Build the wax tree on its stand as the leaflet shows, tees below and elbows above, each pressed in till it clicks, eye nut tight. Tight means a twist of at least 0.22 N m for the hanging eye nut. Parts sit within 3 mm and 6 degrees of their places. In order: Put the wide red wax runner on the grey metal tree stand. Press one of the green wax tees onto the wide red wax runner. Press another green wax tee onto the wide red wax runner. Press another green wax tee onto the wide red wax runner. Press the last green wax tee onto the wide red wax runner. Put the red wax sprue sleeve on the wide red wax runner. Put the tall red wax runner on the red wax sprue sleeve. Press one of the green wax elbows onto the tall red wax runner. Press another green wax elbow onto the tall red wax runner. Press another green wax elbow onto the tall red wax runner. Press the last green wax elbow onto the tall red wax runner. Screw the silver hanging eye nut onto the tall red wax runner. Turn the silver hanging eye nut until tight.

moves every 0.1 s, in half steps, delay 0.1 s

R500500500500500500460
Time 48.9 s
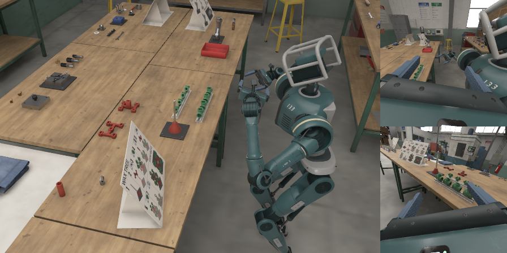C536 R595782747411507455456459580110e677810714 L575708613522507597595522477110e577772530

R490494515500508503460
R473486540502522507460
R456476570504538511460
R443466598507554516462
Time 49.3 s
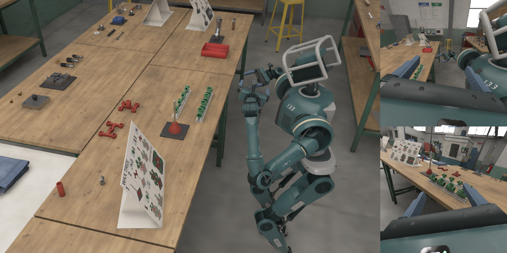C536 R591780753406505465467456584086e676811714 L575708613522507597595522477110e577772530

R445456618510564519500
R454450625515568520500
R466442627521570522500
R480432626528574523500
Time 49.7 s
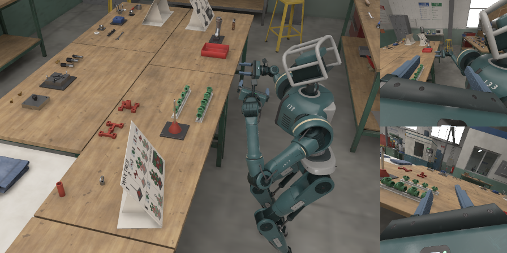C536 R579770779401492511513447583053e667814717 L575708613522507597595522477110e577772530

R490418613539576522500
R495400594553578520500e412510516
R482390557566572510500
R459388515575562497500
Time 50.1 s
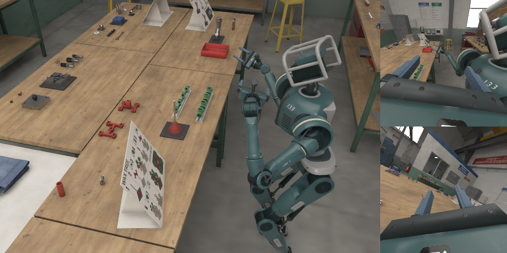C536 R577751802423466554559430541053e652816721 L575708613522507597595522477110e577772530

R435400478576548482500
R416418454574536473500
R406432441572530466500
R405440433572528466500
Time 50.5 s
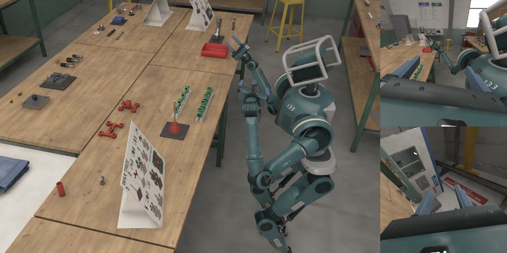C536 R564732798434447553553417483053e637813728 L575708613522507597595522477110e577772530

R409442425575528468500
R417442419576526474500
R427440406579524482500
R437444394583520490500
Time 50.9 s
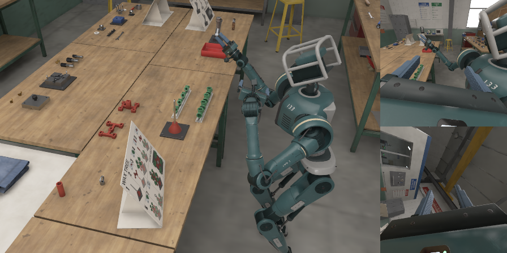C536 R544719782430438535525433430053e631805737 L575708613522507597595522477110e577772530

R447452384583514496500
R454462377582508500500
R459478370583504503500
R464496367583502503500
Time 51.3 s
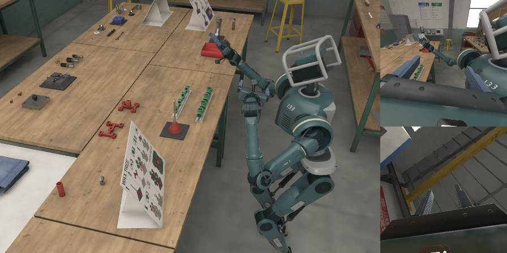C536 R531708757430429500512488402053e629793747 L575708613522507597595522477110e577772530

R468518365586498503500
R471536368586494503500
R472560376585490500500e493420531
R474580386588490497500e491422524
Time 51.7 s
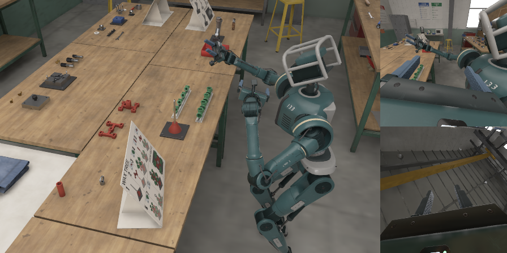C536 R524710728431442457512550414053e628777756 L575708613522507597595522477110e577772530

R479602403589490495500
R482618424589490493500
R484634450590490488500
R486642476590492485500
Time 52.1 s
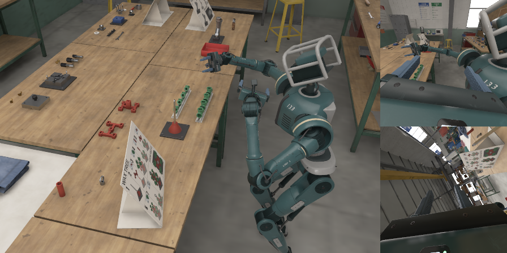C536 R518735705435492424520594473053e625763759 L575708613522507597595522477110e577772530

R486644504588496484500
R486642530589500483500
R489630558588504481500
R491618583588506481500
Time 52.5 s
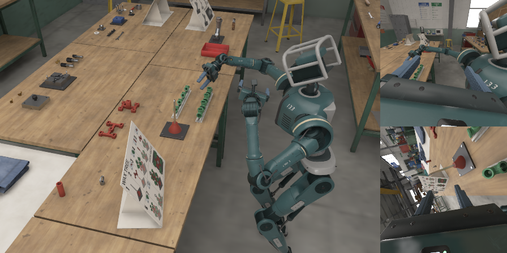C536 R515762706439542432530591529053e620759759 L575708613522507597595522477110e577772530

R493600603585510482500
R496584618584514483500
R499562631584518486500
R501540641581522489500
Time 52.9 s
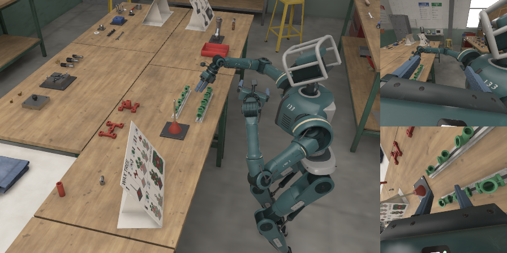C536 R514787731446583485547544577053e615758758 L575708613522507597595522477110e577772530

R502518623570520493500
R504502596556516494500
R503496559535510498500
R499498523
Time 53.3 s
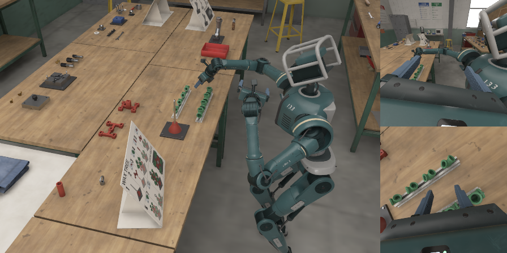C536 R515790754452583529558505581053e613757757 L575708613522507597595522477110e577772530

R499500504503502500500
hold
hold
B501500501
B507497507
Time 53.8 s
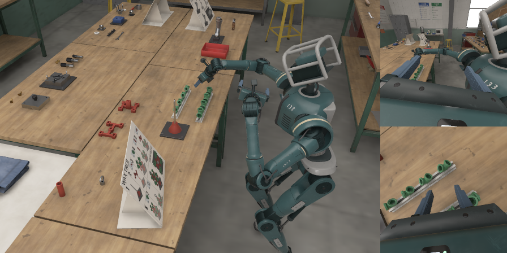C536 R515790757453581536560500580053e613758757 L575708613522507597595522477110e577772530

B518492519
B531487531
B542483541
B550480549
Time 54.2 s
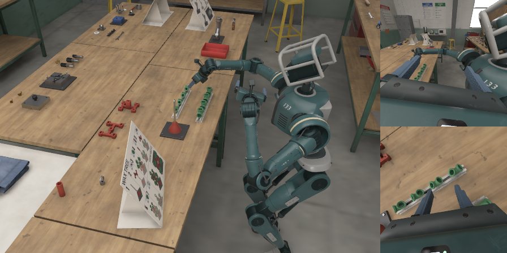C536 R502789753451581533556500583053e599758758 L569708612517507598596522482110e575772529

B555479555
B557478557
B557478556
B552480552
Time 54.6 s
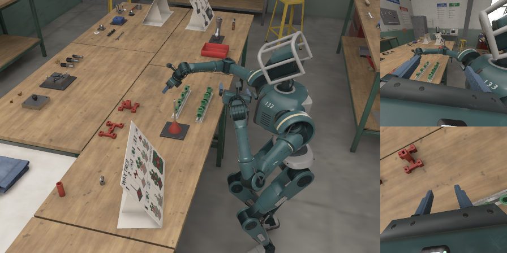C536 R465790738447581526544500590053e554758756 L552708609503508600598522496110e568772526

B545483546
B537486537
B526489526
B513494514
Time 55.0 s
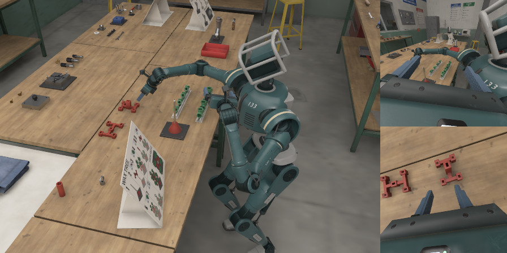C536 R425790714444581517528500596053e516758748 L532708601486507599597521512110e562772523

hold
hold
hold
hold
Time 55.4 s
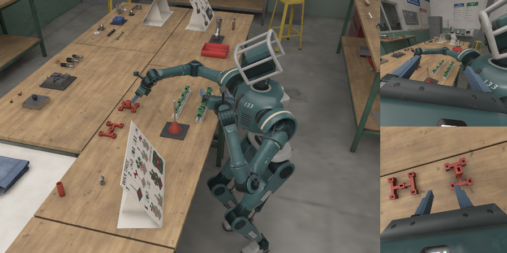C536 R420790710443581516526500597053e510758747 L529708600484507598597522514110e562772523

hold
hold
R490510481
R478524461
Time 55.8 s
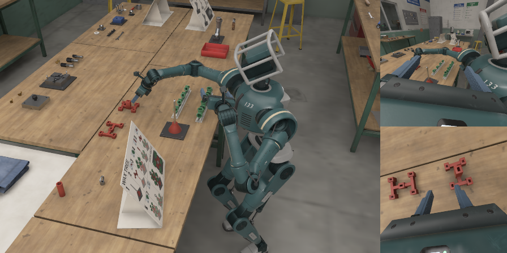C536 R420790710443581515526500597053e510758747 L529708600484507598597522514110e562772523

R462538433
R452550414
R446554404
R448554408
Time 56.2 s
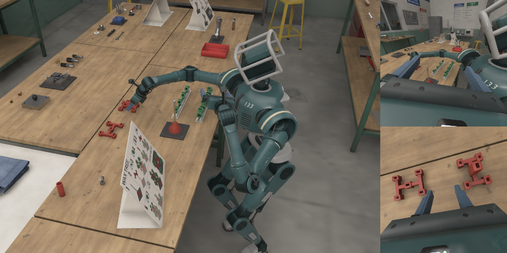C536 R414796700444581515526500597053e501763735 L529708600484508598597522514110e562772523

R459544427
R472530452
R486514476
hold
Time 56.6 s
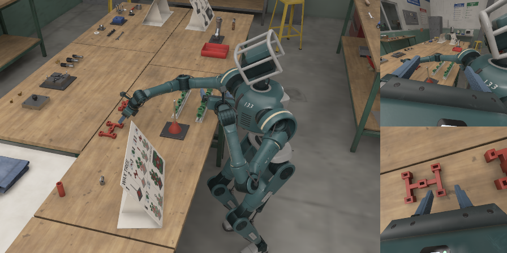C536 R403807681444581516526500597053e493767719 L529708600484507598597522514110e562772523

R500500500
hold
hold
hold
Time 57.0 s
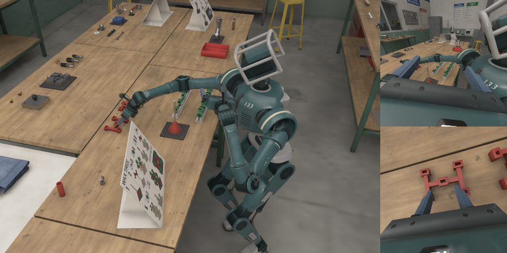C536 R403807680443581515526500597053e493768718 L529708600484507598597522514110e562772523

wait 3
R509494518
R516492534
R523500547
R525514552
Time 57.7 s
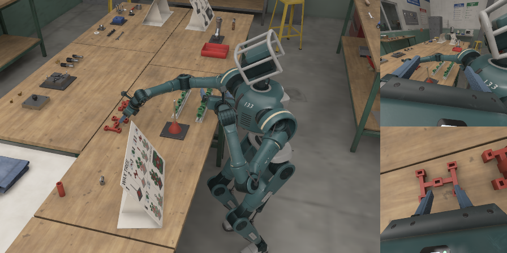C536 R405807685443581516526500597053e495767722 L529708600484507598597522514110e562772523

R517524540
R505528519
R495532506
R492532504
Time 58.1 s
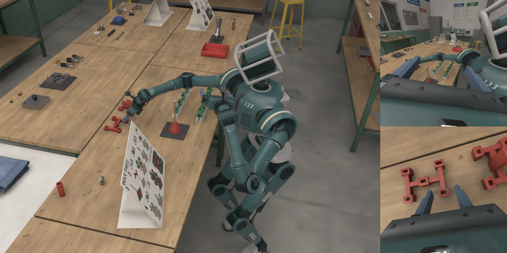C536 R408812692443581515526500597053e499768729 L529708600484507598597522514110e562772523

R496520502
R500508500
hold
hold
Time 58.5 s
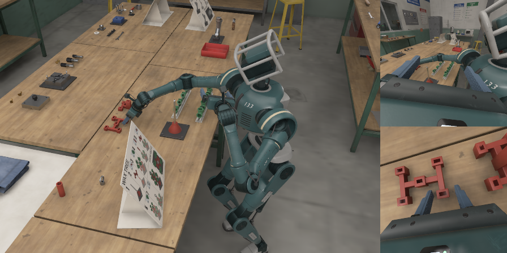C536 R407816693443581515526500597053e499770729 L529708600484507598597522514110e562772523

hold
hold
hold
R498498499
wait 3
R501500498500502500460
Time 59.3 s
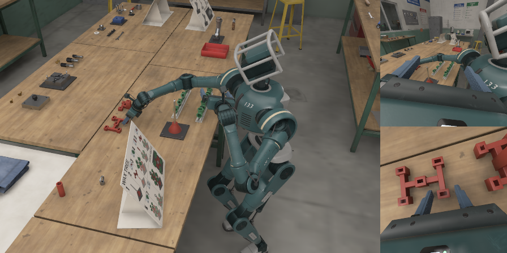C536 R407815692443581515526500597053e499770728 L529708600484507598597522514110e562772523

R501500498500502500460
R500500500500500500460
R499500502500500500462
hold
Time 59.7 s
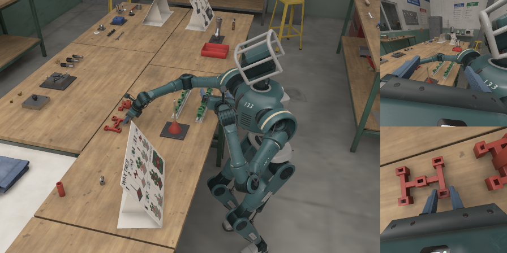C536 R407815692443581516527500596029e499770728 L529708600484507598597522514110e562772523

R500500500
R500488500
R500470500500498500500
R509442495500490500500
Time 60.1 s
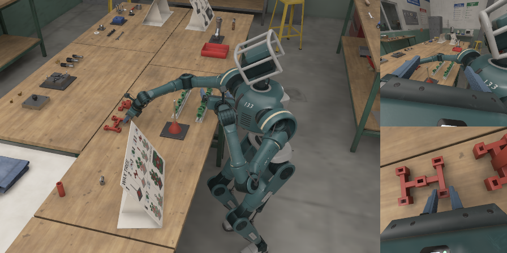C536 R407814692444581516527500596028e499770728 L529708600484507598597522514110e562772523

R525414485500474500500
R543402476499464502500
R558406470499460502500
R569412466500460500500
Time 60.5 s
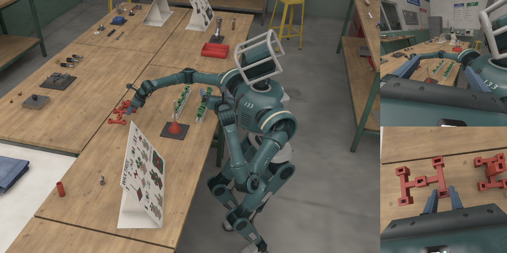C536 R414796688441581504506500600028e501764734 L529708600484507598597522514110e562772523

R574416463500460500500
R568428468498464499500
R550450477498474499500e513476519
R528472484500484500500
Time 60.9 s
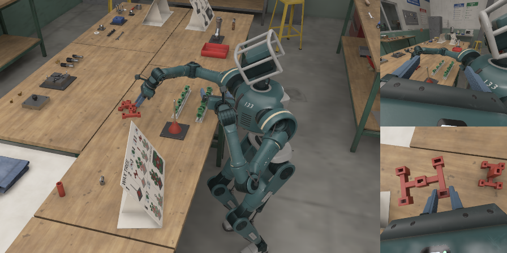C536 R428779681442581488479500598028e506758742 L529708600484507598597522514110e562772523

R511488493
hold
R500500500
hold
R500498500 L500496500
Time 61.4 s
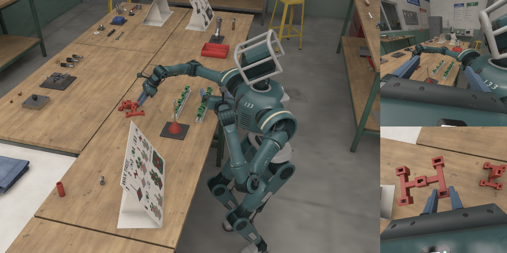C536 R431776680443581485474500597028e507756744 L529708600484507598597522514110e562772523

R500488500e500488500 L500488500e500488500
R500474500e500472500 L500476500e500476500
R500460500e500464500 L500462500e500464500
R500452500e498458499 L500452500e497454500
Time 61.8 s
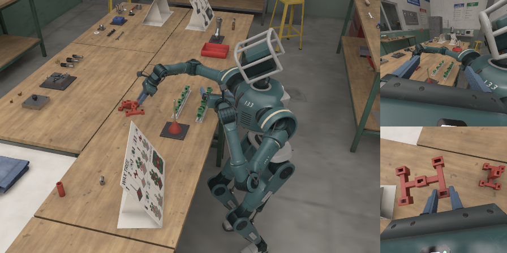C536 R431775680443581485474500597028e507753744 L529706600484507598597522514110e562769523

R500450500e498456499 L500450500e497452500
R500454500e498456499 L500454500e498454499
R500460500e500460500 L500460500e500460500
R500458500e500460500 L500460500e500460500
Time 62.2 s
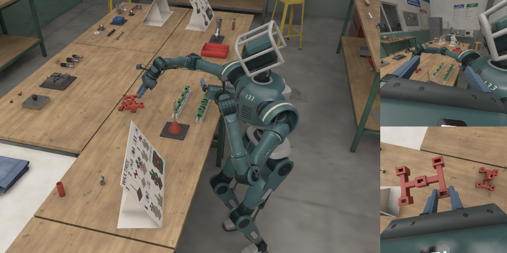C536 R431763680443581485474500597028e507744743 L529695600484508598597522514110e561758523

R500460500e500460500 L502462501e502462501
R500458500e500458500 L503460500e501460498
R500464500e500462500 L501462498e500462500
R500460500e500462500 L498460499e500460500
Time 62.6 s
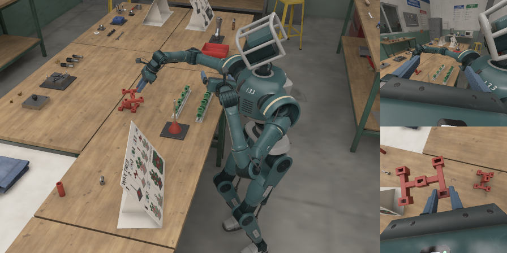C536 R431755680443581485474500597028e507735743 L529687600484508598597522514110e561750523

R500460500e500460500 L499460502e500460500
R500462500e500460500 L502462501e500462500
R500464500e500462500 L500464500e500464500
R500466500e502464501 L500466500e502466501
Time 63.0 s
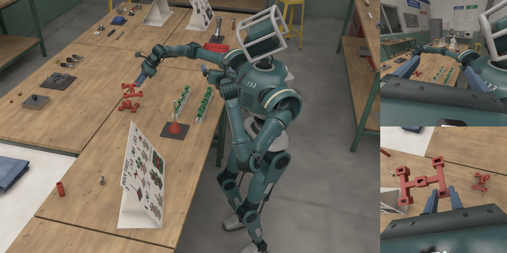C536 R431747680443581485474500597028e507726743 L529678600484508598597522514110e561741523

R502474501e503464503 L500474500e507472501
R502486501e503478503 L500488500
hold
hold
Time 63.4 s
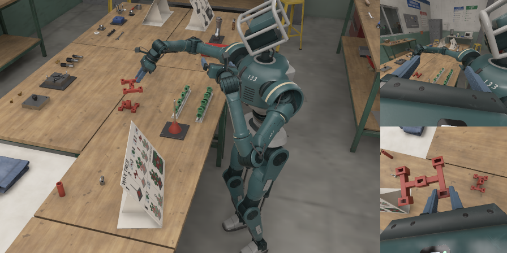C536 R431740680443581485475500597028e507719744 L529672600484507598597522514110e562735523

hold
hold
R501498498
B499503495
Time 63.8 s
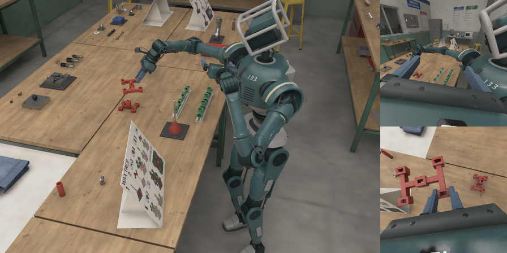C536 R431740680443581485474500597028e507719744 L529672600484507598597522514110e562735523

B498508484
B498515469
B498521455
B498526444
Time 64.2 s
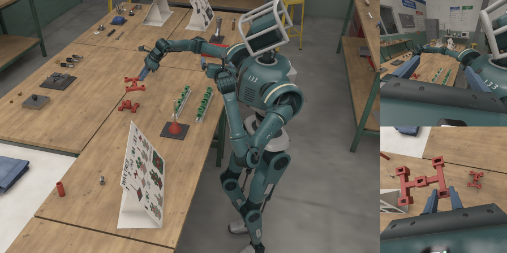C536 R435740685442581488479500598028e514719745 L529672600489508599597522509110e558735522

B497530437
B497533431
B497534428
B497533430
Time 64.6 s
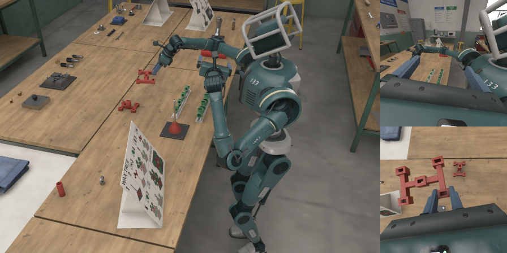C536 R454740705441581501501500600028e540719747 L528672602510508599597522488110e541735519

B497531435
B498528441
B498523451
B498517464
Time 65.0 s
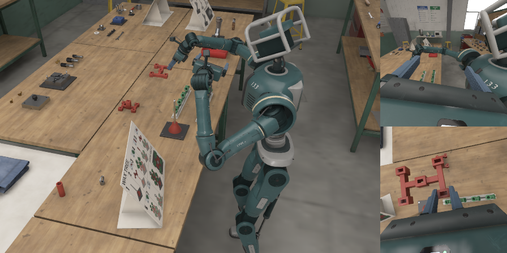C536 R474740719442581512520500598028e568719743 L527672603529507595593522470110e523735520

B499510478
hold
hold
R499500502
